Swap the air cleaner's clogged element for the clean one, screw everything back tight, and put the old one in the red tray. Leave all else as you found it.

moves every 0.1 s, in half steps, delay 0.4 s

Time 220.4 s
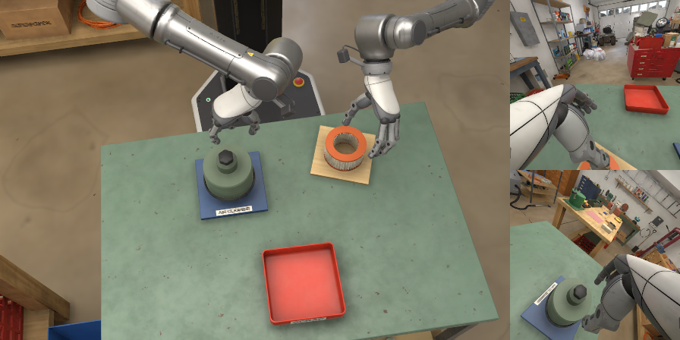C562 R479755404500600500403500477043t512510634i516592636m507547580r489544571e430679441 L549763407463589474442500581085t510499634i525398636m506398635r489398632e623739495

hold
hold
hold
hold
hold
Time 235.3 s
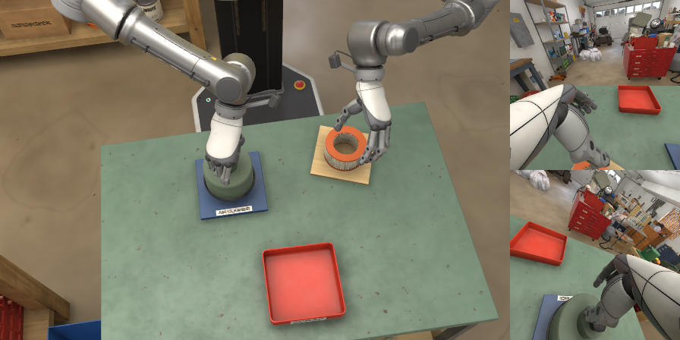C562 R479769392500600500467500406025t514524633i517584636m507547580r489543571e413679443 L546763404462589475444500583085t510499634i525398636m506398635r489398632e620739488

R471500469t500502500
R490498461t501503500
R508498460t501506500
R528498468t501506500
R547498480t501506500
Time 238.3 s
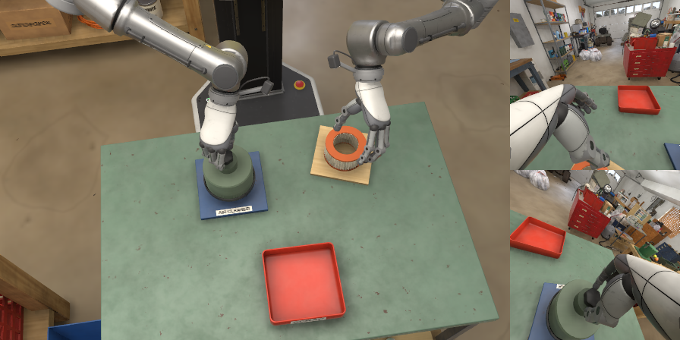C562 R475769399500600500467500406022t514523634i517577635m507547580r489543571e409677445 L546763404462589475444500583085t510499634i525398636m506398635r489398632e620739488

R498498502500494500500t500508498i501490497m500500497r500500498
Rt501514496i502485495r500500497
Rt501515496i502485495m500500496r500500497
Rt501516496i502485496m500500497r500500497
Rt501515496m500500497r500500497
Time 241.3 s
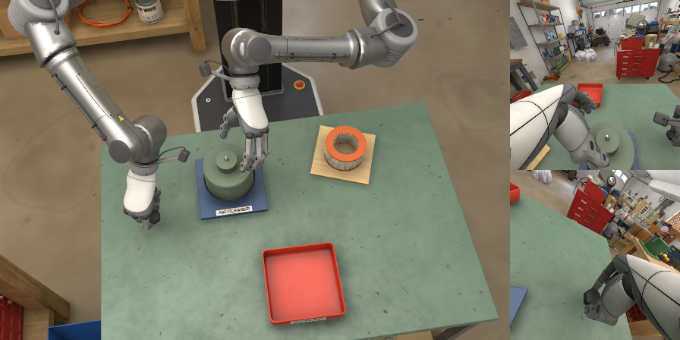C562 R428799373499600502473501404016t515528634i516572635m507549568r489547560e384698447 L478764400463589474443500582085t510499634i525398636m506398635r489398632e566733455

R501498504t500515496
Rt500515496
Rt500515496 L502500502
Rt499515496
Rt499515496 L505498503
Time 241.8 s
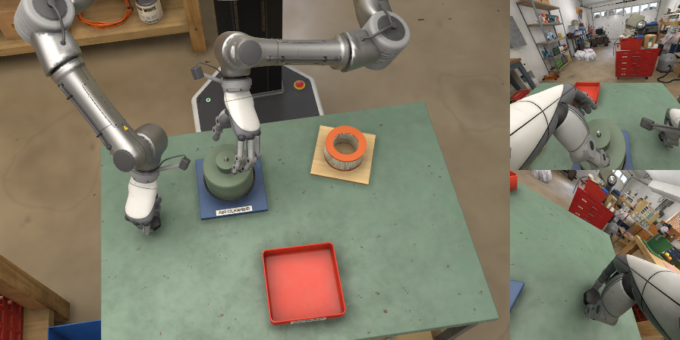C562 R428805373498600501473501404016t515528634i516572635m507549568r489547560e386701445 L475765400463589474443500582085t510499634i525398636m506398635r489398632e563734455

Rt499515496 L505498503
Rt499515496
Rt499515496
Rt499515496
Rt499515496
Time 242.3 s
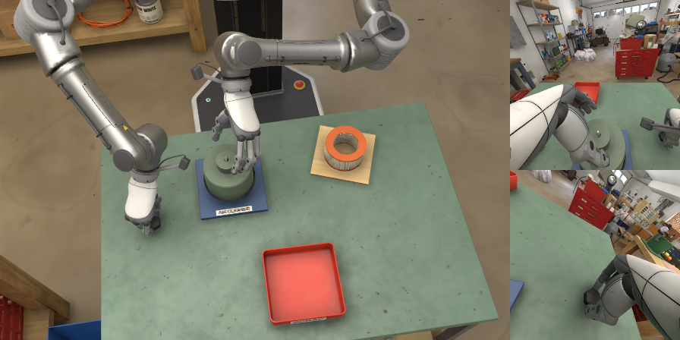C562 R428805373498600501473501404016t515528634i516572635m507549568r489547560e386701445 L476766400463589474443500582085t510499634i525398636m506398635r489398632e563735455

Rt499508498i501492498 L502508502t501496500i500503500m500504500r500503500
Rt500499500i500499500 L500524502t501494500i500504500m500505500r500504500
Ri500501500 L500538502i500504500m500505500r500504500
L501540504t501494500i500504500m500505500r500504500
Rt500499500i500501500 L501530504t501495500i500504500m500505500r500504500
R501496504i500501500 Lt501495500i500504500m500505500r500504500
R501484504t499495500i500505500m500500501 L502502502t501495500i500504500m500505500r500505500
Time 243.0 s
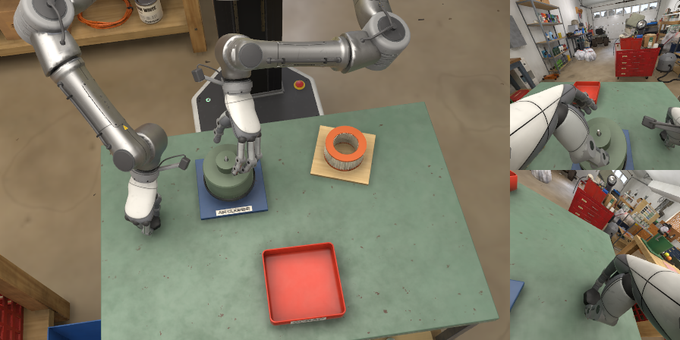C562 R428805373498600501473501404017t515527634i516572635m507549568r489547560e386701445 L476768400463589474443500582079t511496634i525401636m506401635r489400632e563736455

R502466502t499493500i500509500m500499506r500498505 Lt501495500i500504500m500505500r500505500
R504450501500504500500t499494500i500507500m500498508 L503498504t501495500i500504500m500505500r500505500
R506444499500512500500t500498500m500498508r500499506 Lt501496500i500504500m500505500r500505500
R508444498500522500500m500500506r500499506 Lt501497500i500504500m500505500r500505500
R511442496500532500500m500501504r500499505 Lt501497501i500505500m500505500r500505500
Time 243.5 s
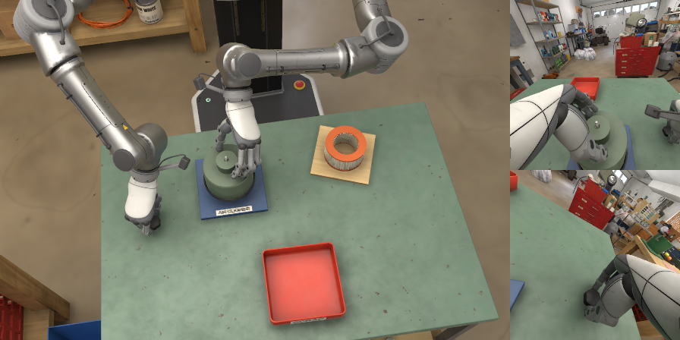C562 R428805373498600501473501404021t514524634i516575636m507549568r489547560e386701446 L476775400463589474443500582065t512489634i525407636m506409635r489406631e564739456

R513444495500538500500m500501503r500499504 Lt500497501i500505500m500505500r500505500
R515446495498540500500 Lt500501500i500505500m500505500r500505500
R515448495498540500500e544482483 Li500505500m500505500r500505500
R515450493500540500500e544482485 Li500505500m501500500r500505500
R515450493500540500500 Li500505500m500499500r500505500
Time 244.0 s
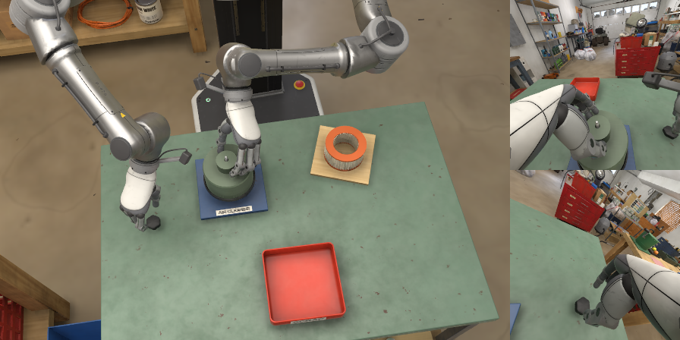C562 R429791372499600501459501409028t513520634i516582636m507547578r489544569e387694447 L476775400463589474443500582052t513483634i524413636m506417635r489413631e564739456

R513450495500540500500 Li500506500r500505500
R513450495498540500500 Lt500499500i500501500m499500500r500505500
R513452495498540502500 Lt501486498i500507498m500504499
R513456495500534502500 Lt502472495i499514496m500508498
R512462498500528500500 Lt503463490i498520494m500511497
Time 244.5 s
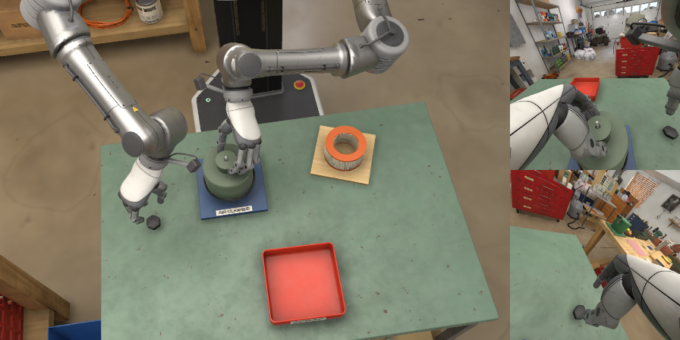C562 R433778370500600501429501429028t514520634i516582636m507547580r489544571e396689444 L476775400463589474443500582048t513484634i525421636m507420635r489421631e564739456

R508476500500518500500 Lt503465490i498520494r499502500
R504488501 Lt503465490i498523494m500512497r499504500
Lt503465490
Lt503465490
Lt502472493i498519495m500509497r500505499
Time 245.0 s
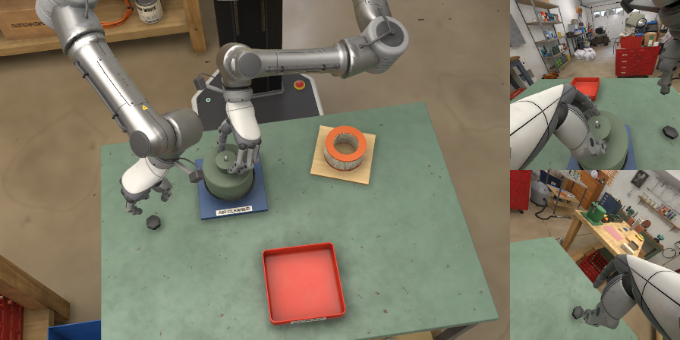C562 R436767368500600500410500456028t514520634i516582636m507547580r489544571e404686442 L476775400463589474443500582043t514481634i525422635m506421635r489425631e564739456

Lt501475495i498517496m500508498
Lt501475494
R503498504 L501498504t502473494m500509498r500499500
R505496503 Lt501474494m500508498r500497501
Lt501475495
L500496502t501475495r500499500
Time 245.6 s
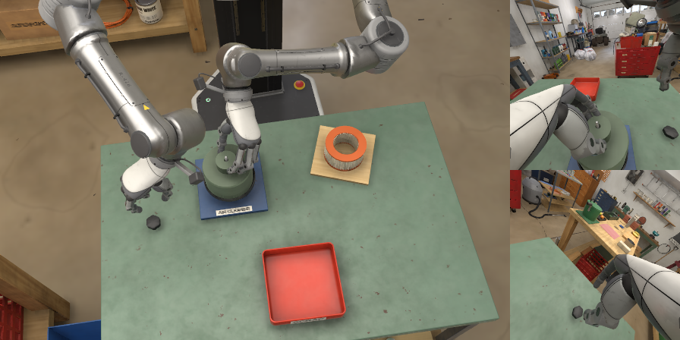C562 R436766368500600500409500459028t514520634i516582636m507547580r489544571e406686442 L476775400463589474443500582042t513481634i525422636m506422635r489431631e564739456

R501498504 Lt501475494
Rt500501500i500498500 L500494502t501475494
Rt501505500i500494500 L501482504t501475494r500502499
Rt501508500i500491500 L501466504t502473493i498518495m500509497
Rt502510500i500489500 L501458504t502469492i498520495m500510497r500502499e495484497
